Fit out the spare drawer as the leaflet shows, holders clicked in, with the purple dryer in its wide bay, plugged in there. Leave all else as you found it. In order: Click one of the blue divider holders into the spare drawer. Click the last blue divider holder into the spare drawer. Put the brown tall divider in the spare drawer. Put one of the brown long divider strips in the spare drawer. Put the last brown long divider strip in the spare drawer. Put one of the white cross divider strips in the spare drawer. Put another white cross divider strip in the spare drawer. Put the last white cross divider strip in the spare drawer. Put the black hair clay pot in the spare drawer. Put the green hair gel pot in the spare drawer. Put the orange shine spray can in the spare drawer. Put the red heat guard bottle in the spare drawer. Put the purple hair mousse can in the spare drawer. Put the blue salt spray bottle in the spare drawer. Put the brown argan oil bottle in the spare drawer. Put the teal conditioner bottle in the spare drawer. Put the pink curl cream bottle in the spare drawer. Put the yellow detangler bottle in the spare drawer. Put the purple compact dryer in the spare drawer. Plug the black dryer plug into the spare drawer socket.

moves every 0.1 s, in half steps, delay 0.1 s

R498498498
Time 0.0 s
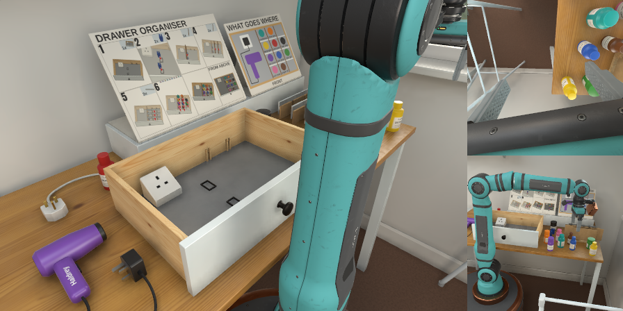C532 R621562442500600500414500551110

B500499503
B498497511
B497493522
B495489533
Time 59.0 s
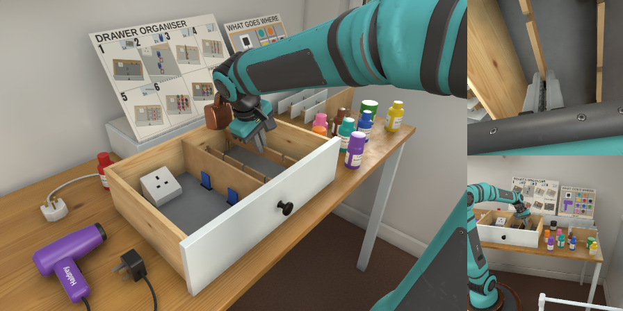C532 R516604425521596521432529432006

R513504509462500536500
R511508509466500535500
R510518505475500524500
R506530503
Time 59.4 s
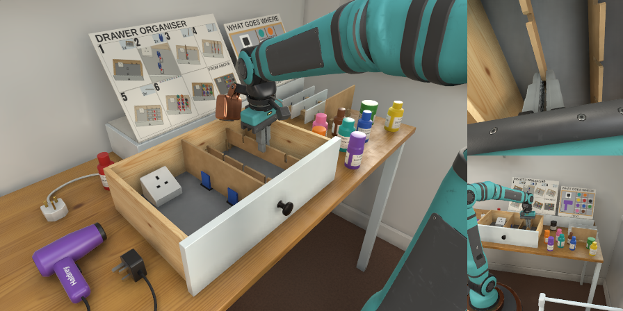C532 R518605427502600502429503429006

R502540498
R500544498
R500532496
hold
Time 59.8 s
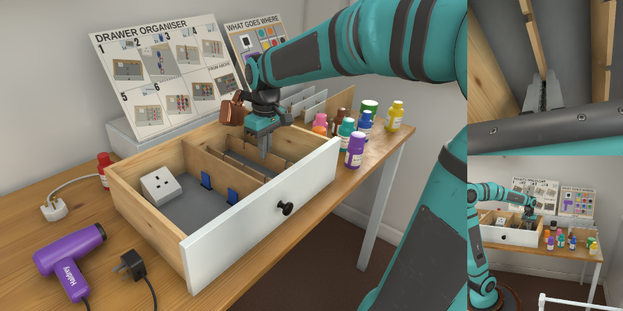C532 R518612427500600500429500429006

hold
R502504498
hold
hold
R502504498500502500520
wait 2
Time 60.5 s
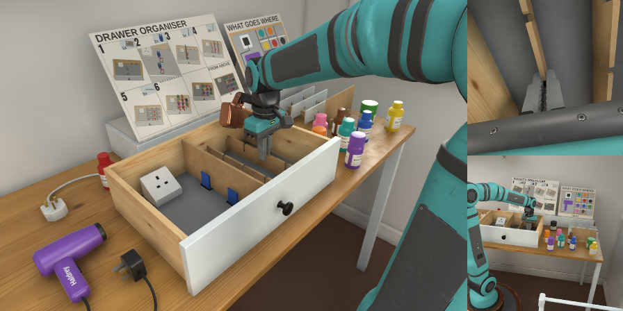C532 R518613427500600500429500430025

hold
R500484498
R500464498
R506430505
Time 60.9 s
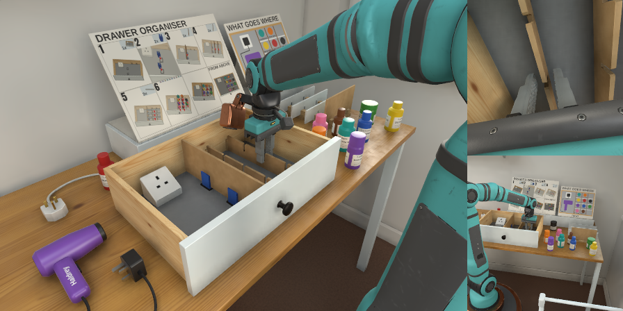C532 R518612427500600500429500430026

R512396517
R528378539500508500500
R547378567500522500500
R565398593500544500505
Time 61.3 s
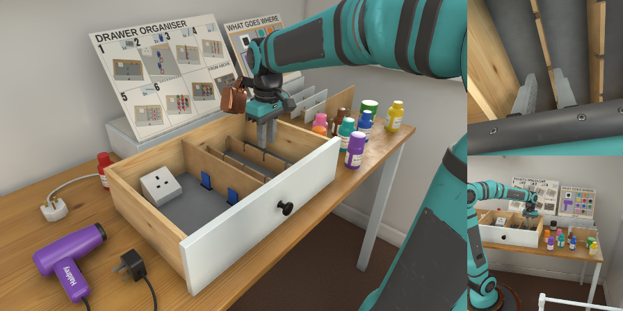C532 R521597430500600500427500431026

R579422613500564500500
R588448624500576500500
R595470630500578498500
R597484635500576498504
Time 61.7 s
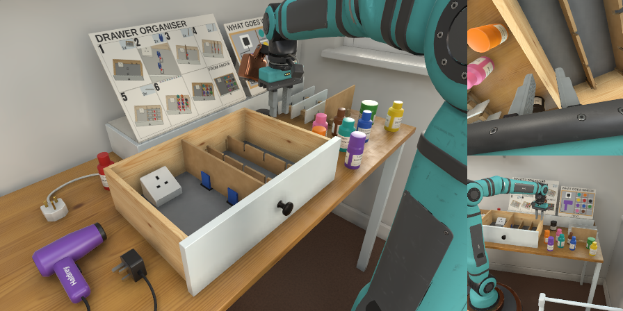C532 R532585448499600500409499458031

R598492637500574498500
R598498637500572498503
R598500637500570498500
R598500639502570498500
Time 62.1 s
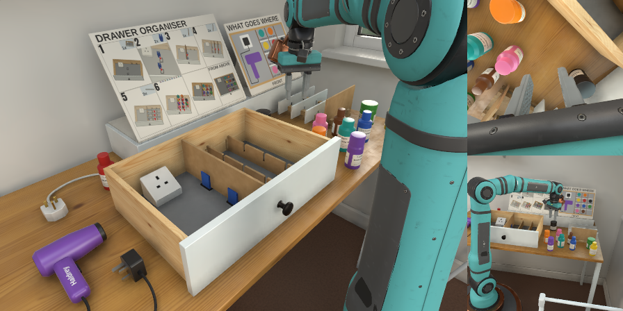C532 R548583469500600499400499497038

R598500639502572498500
R598502639502576498506
R598504637500580498500
R597510635500580498500
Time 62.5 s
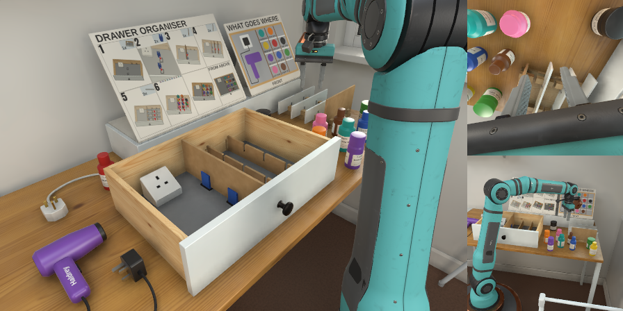C532 R563583491500600500407500536044

R593516630500574498500
R579524611502558498500
R558532582
R537532550
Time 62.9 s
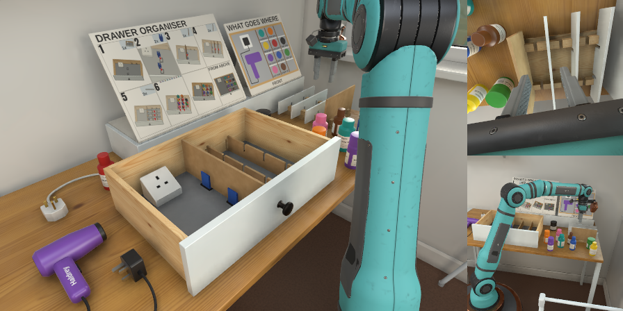C532 R577586510500600499427500568044

R519522526502506500500
hold
hold
hold
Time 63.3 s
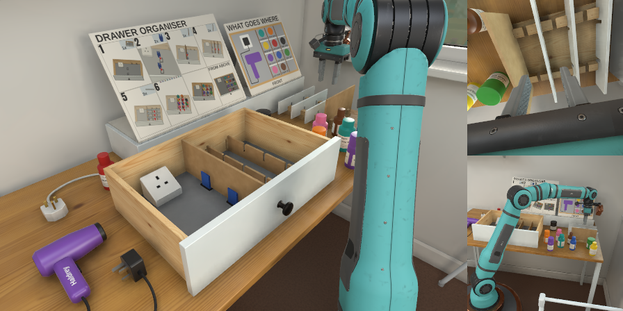C532 R581590515500600500430500571044

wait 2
R498496498
R496496498
R494494497
hold
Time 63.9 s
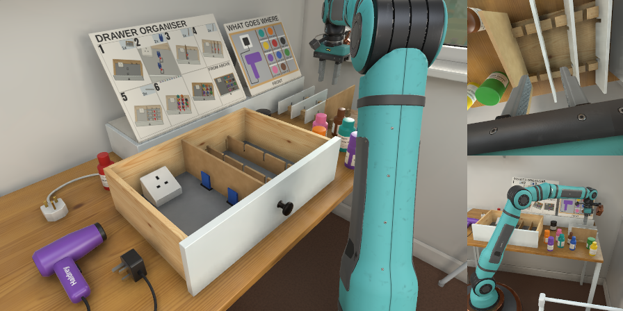C532 R581590515500600500430500571044

hold
hold
R498514498500500500493
R498534498500500500478
R500562498
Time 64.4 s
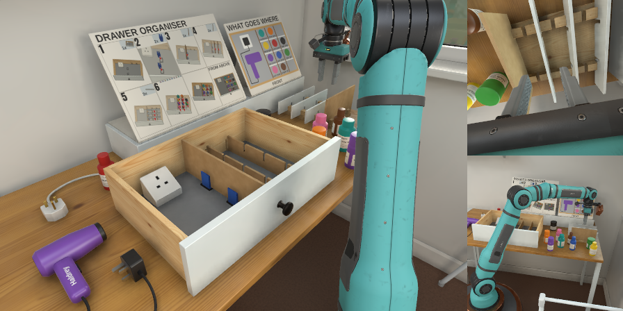C532 R580591515500600500430500571026

R500582498
R500586498
R498580498
R498566498
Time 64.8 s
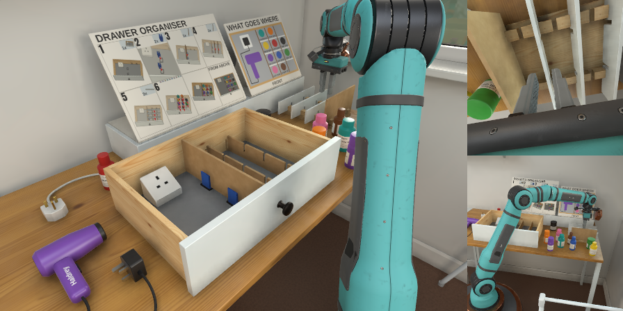C532 R580603515500600500430500571022

R498554498
R498534496
R498518498500500500479
hold
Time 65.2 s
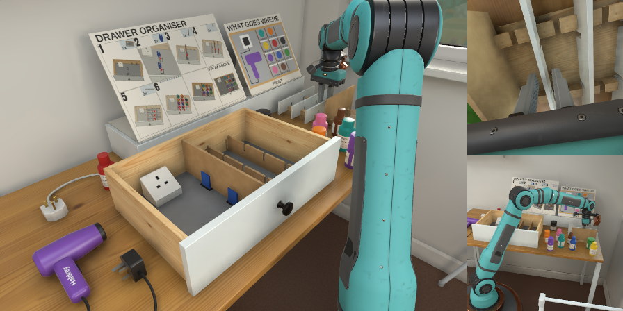C532 R580612515500600500430500571022

hold
R500498498
R500494498
R500474498
R498450498
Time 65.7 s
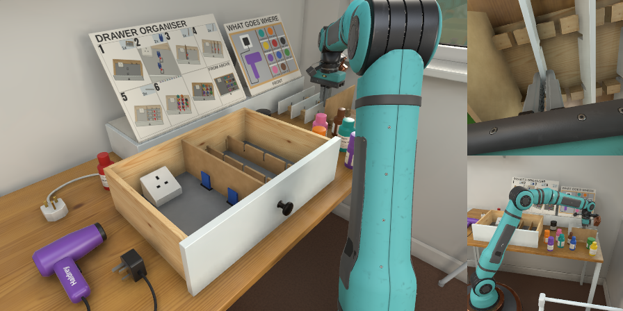C532 R580612515500600500430500571005

R498414498
R496388496
R486370482
R467366464
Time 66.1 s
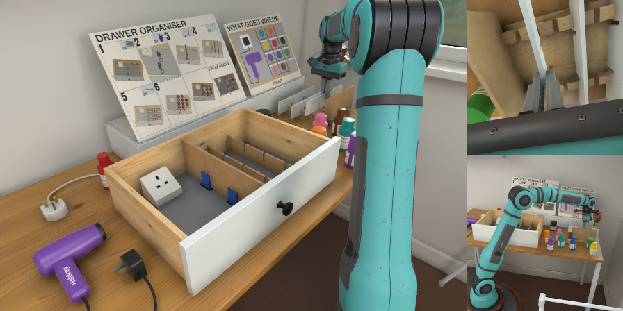C532 R580600515500600500430500571005

R438386437500504500500
R413414411500506500500
R394446393500508500500
R386468382500510500500
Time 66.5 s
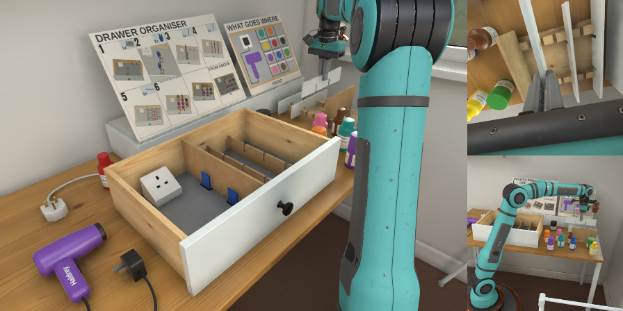C532 R571583506500600500431500573005

R382482379500510500500
R380490377498510500500
R380494377498508500500
R380496377500508500500
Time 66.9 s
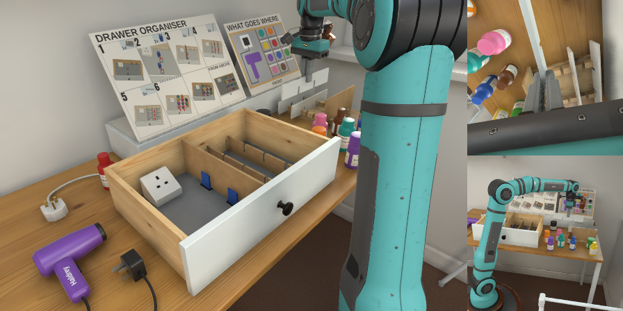C532 R552580487500600500435500576005

R380498377500508502500
R380498375500508502500
R380498375500510502500
R380498375
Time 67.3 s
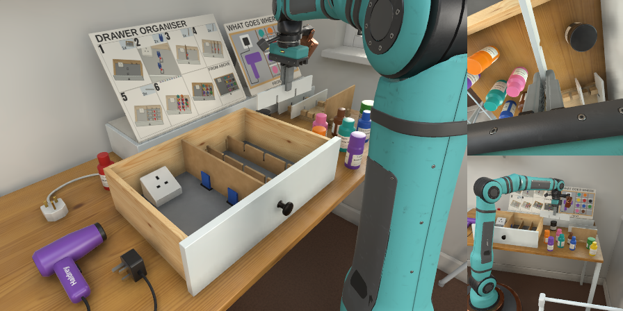C532 R533580468500600500439500579005

R380498377500508502500
R380498377498508502500
R382498379498510502500
R387498386
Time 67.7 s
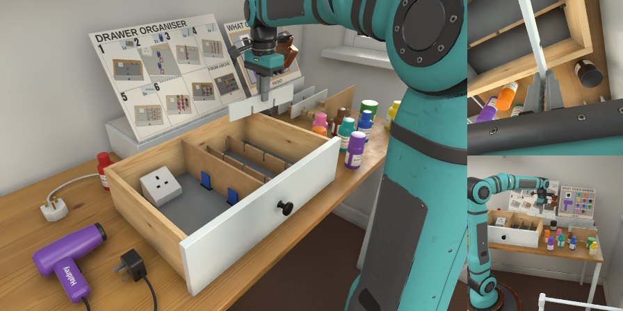C532 R514580450500600500442500582005

R406498402500508502500
R427498424
R457498453
hold
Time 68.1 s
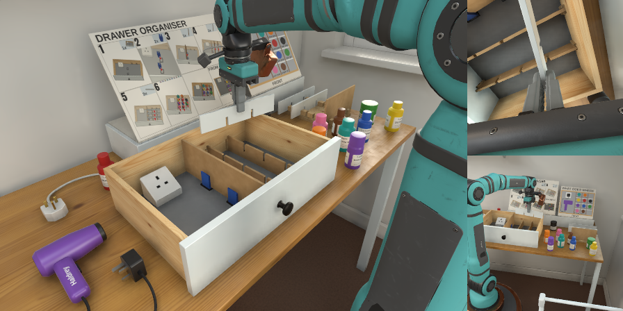C532 R499580435500600500446500584005

R491498491
hold
hold
hold
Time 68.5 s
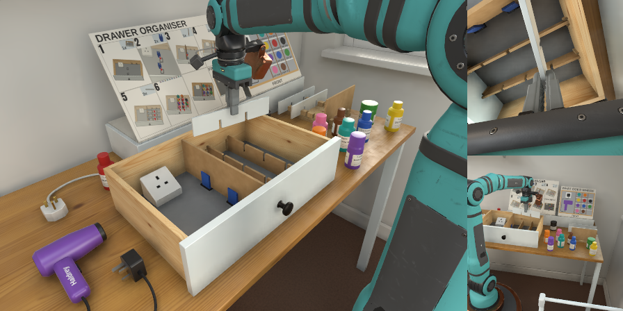C532 R497580433500600500446500584005

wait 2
R502498500
R504498500
hold
R504498498
hold
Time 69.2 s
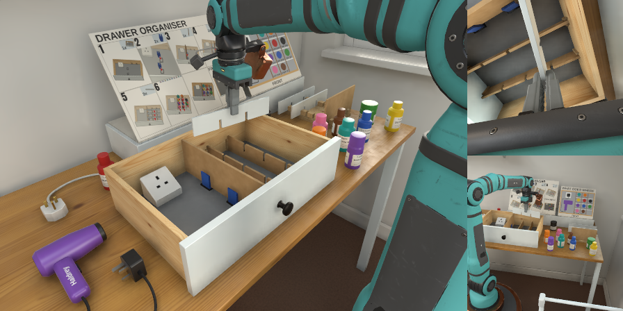C532 R498580433500600500446500584005

hold
R500498498
hold
R500510498
R500532498
R500556500500496500500
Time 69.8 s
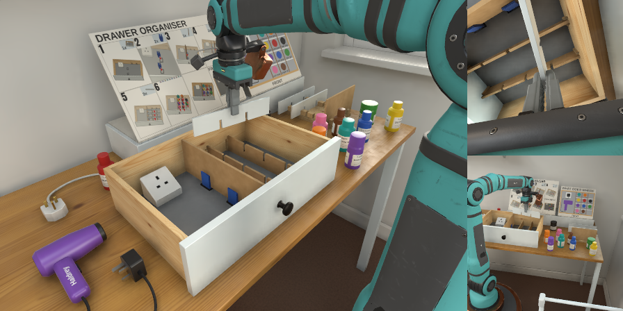C532 R498581433500600500446500584005

R502572500500488500500
R502576500500476500500
R502574498500466500500
R502564498500466500500
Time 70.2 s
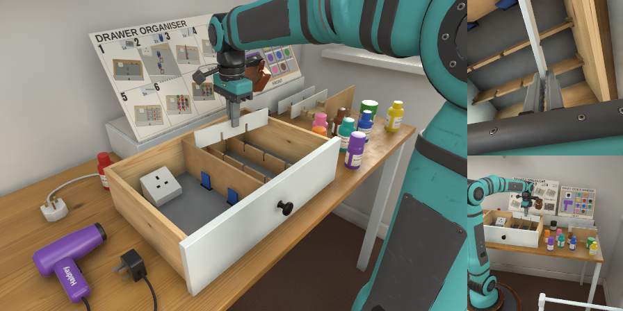C532 R498592434500600500440500580005

R502554498500476500500
R502546498
R502542500502494500500
R502542500
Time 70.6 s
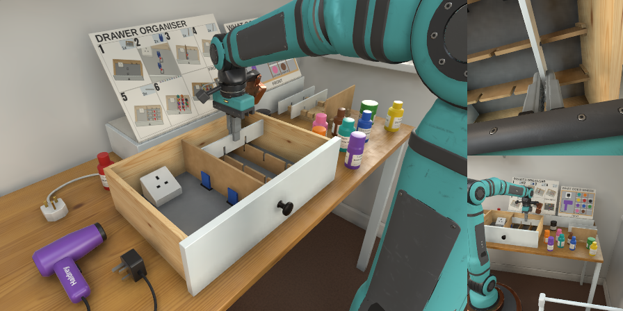C532 R498601434500600500430500571005

R500542498
R500542498500500500500
R500544498
R500538498
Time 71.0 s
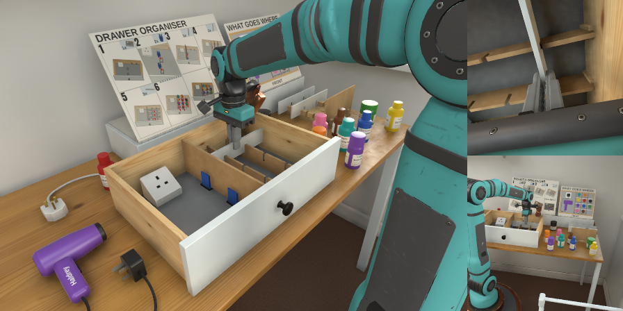C532 R498608434500600500429500571005

R502524498
hold
R502502498
hold
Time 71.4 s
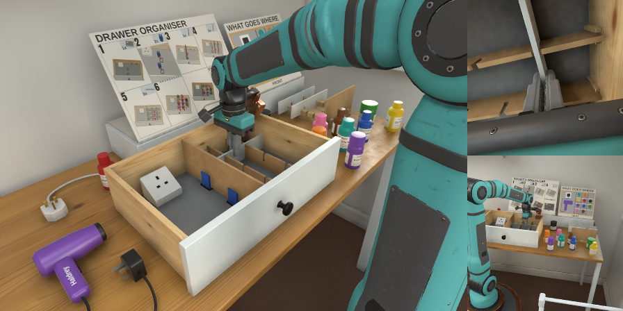C532 R498612434500600500429500571005

hold
R502502498500502500520
hold
hold
R500498498500500500500
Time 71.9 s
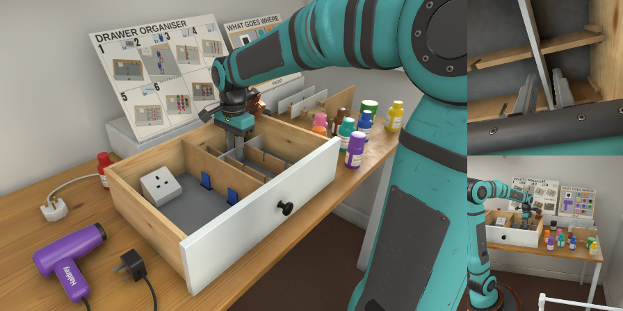C532 R498613434500600500430500571025

R500484498
R500462500
R509428509
R521396526
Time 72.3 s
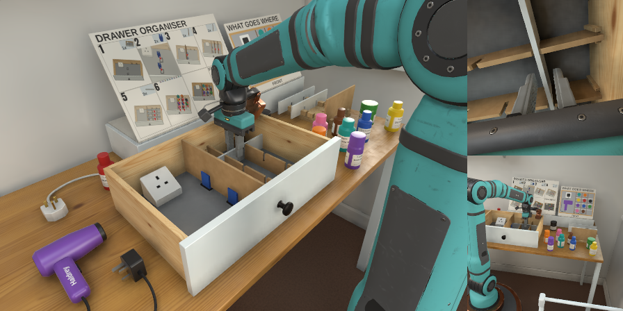C532 R498610434500600500430500571025

R541382550500500500503
R562390579
R582414603
R596440621
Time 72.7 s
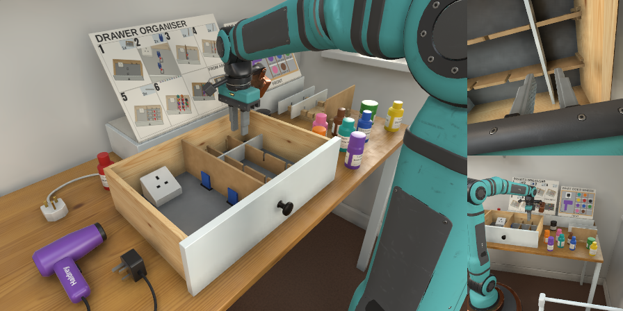C532 R504593442500600500430500571028

R603462631500500498505
R607480636
R609490636
R609496636
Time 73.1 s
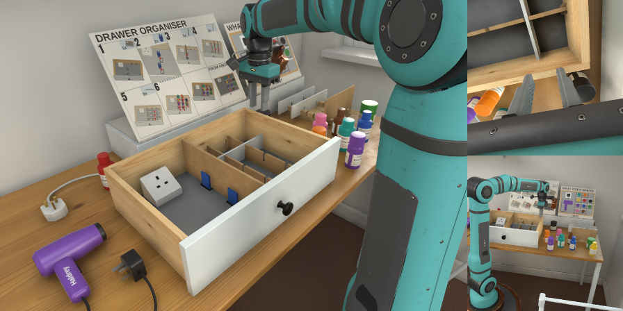C532 R520587462500600499430500571033

R608498638502500500504
R608500638
R608500638502500500503
R608500638500500498500
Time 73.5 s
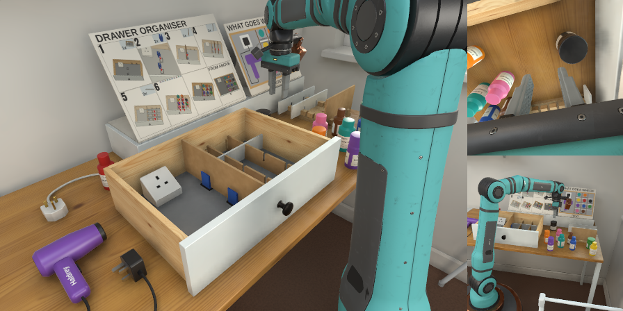C532 R537587484499600500430500571040

R608500638
R606502638
R607504634502500498505
R603506631
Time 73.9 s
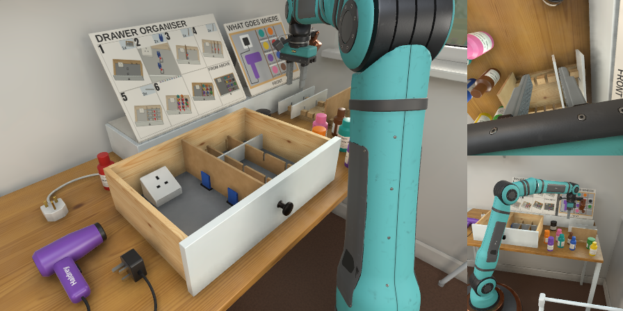C532 R554587505500600499430500571045

R591510616
R573516592
R548516561
R525510531
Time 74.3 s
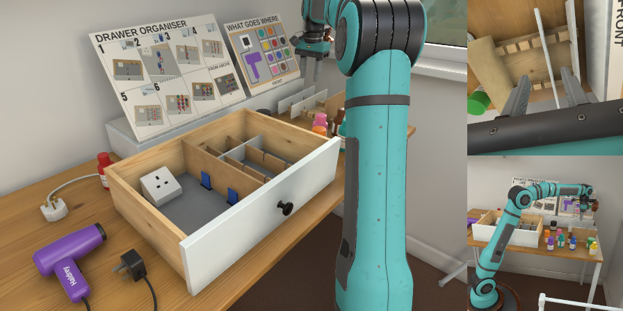C532 R568589523500600500430500571045

hold
R504500502500500500500
hold
hold
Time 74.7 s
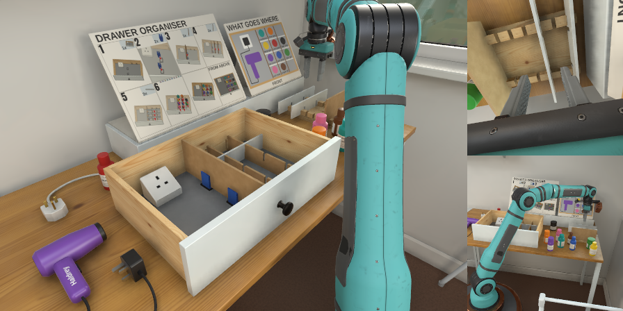C532 R570590526500600500430500571045

hold
R498496498
hold
R496494498
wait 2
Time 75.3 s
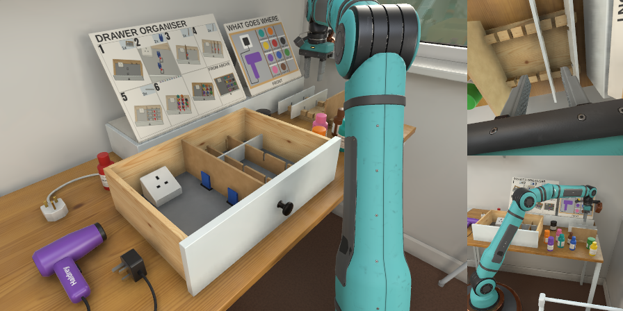C532 R570590526500600500430500571045

R496496498
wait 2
R498514496500500500492
R498534496500500500477
R498562496
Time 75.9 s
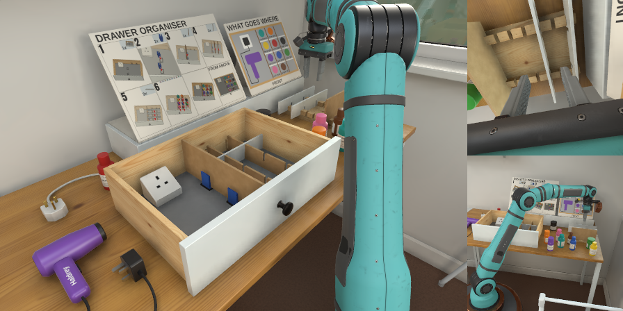C532 R570591526500600500430500571029

R500580498
R500584498
R500578498
R498566498
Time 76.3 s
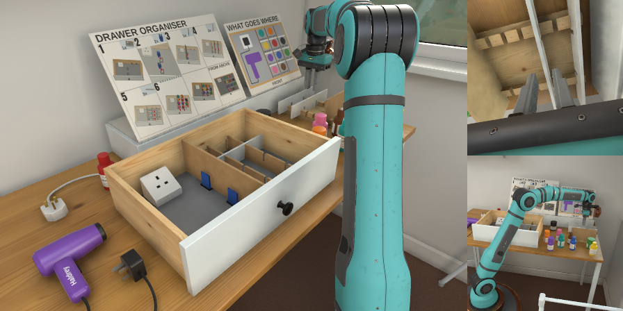C532 R570603526500600499430500571022

R498554498500500500497
R498536498502500500497
R498518498500500500481
hold
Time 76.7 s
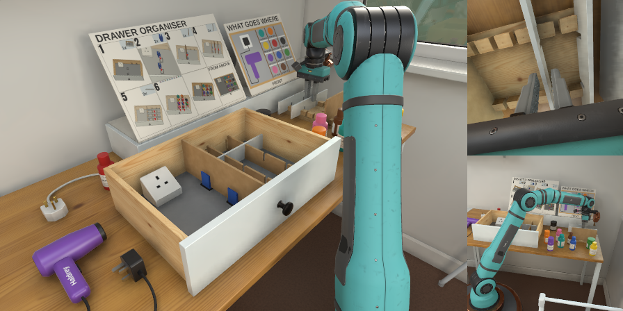C532 R570612526500600500430500571009

hold
hold
R498496498
R498476498
R498448498
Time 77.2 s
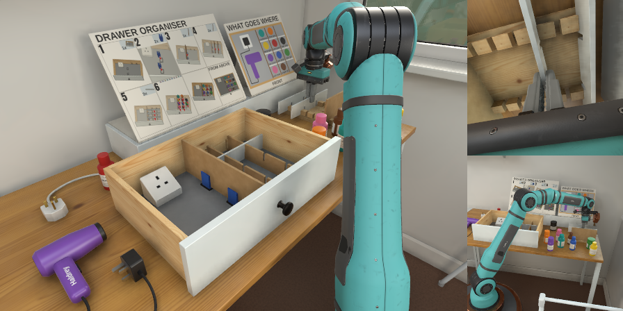C532 R570612526500600499430500571005

R500412498
R499384494
R488366477
R475364453
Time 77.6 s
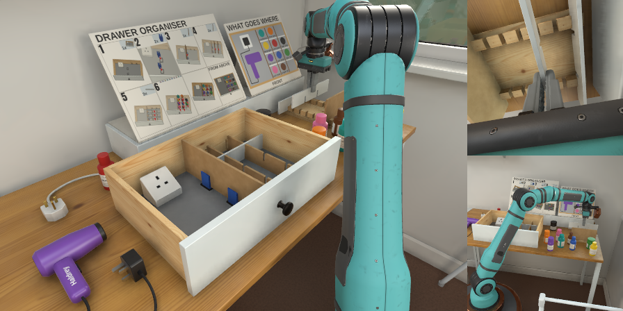C532 R569597525500600500430500571005

R453386415502504500500
R436418383500506500500
R424450359500510500500
R419470349500510500500
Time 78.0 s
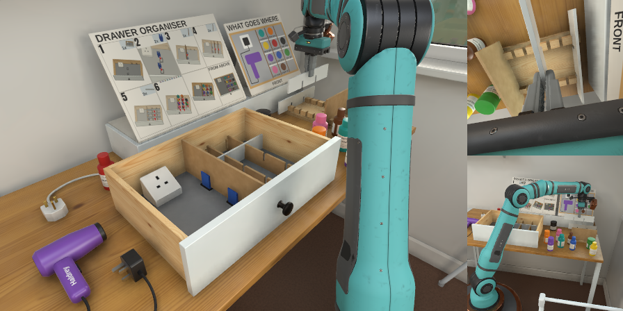C532 R561582510500600500432500573005

R417484347500510500500
R416492344500508500500
R416496344498508500500
R416496342498508500500
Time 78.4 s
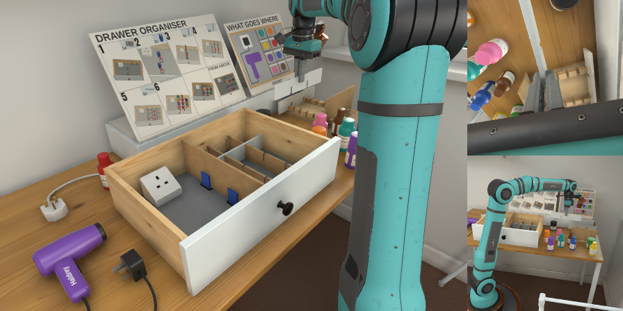C532 R547580486500600500435500576005

R416496342500508500500
R416496342500508500500
R416498342500508502500
R416498344498508502500
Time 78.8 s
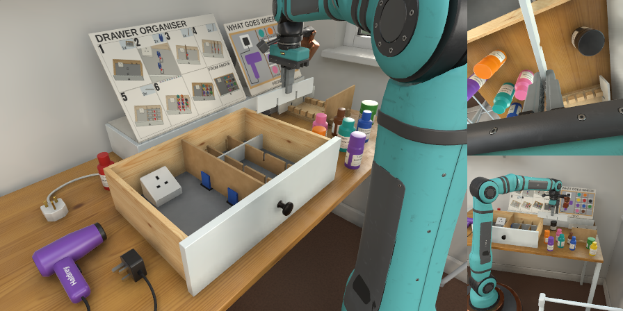C532 R534580462501600501439500579005

R418498345498508502500
R418498345498508500500
R417498347500510500500
R421498353500508502500
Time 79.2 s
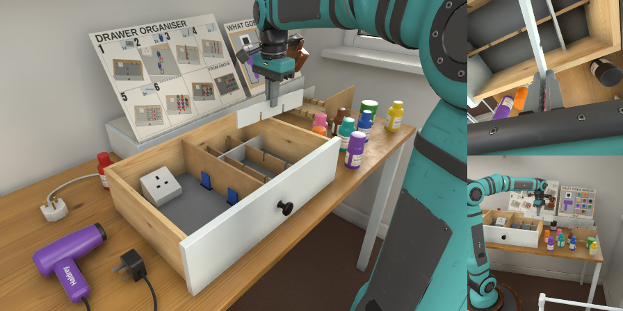C532 R520580438501600500443500582005

R434498377500508502500
R450498404
R470498441
hold
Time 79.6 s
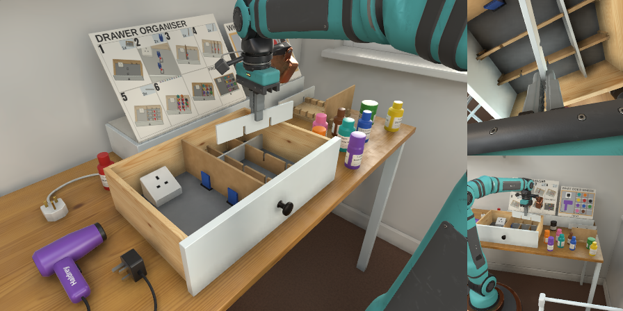C532 R511580421500600501446500584005

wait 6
R502498498
hold
hold
R502522498
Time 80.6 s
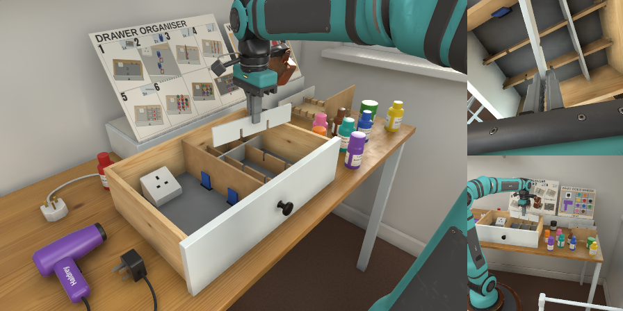C532 R511580420500600500446500584005

R502546498
R502566498500492500500
R500574498500482500500
R500574498500470500500
